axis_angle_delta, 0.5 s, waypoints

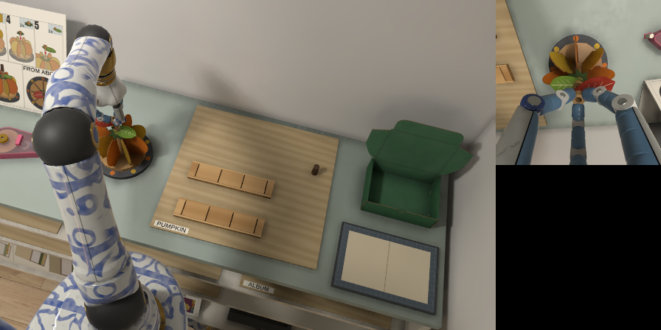R 502 203 173, 0 0 -100, 57 82 0, 12, tips 0 -13 147, 12 7 146, -13 7 147. Base. Camera -142 -243 1145, 53 8 -85, 25 -97 7

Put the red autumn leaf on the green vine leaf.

position: 0.0 0.0 -0.5; rotation: 0.00 0.82 -0.57 0.1; gripper: 0.0; thumb: -0.1 0.7 -0.4; index: -0.8 -0.4 -0.4; middle: 1.2 -0.7 -0.7
base: 0.0 0.0 0.0
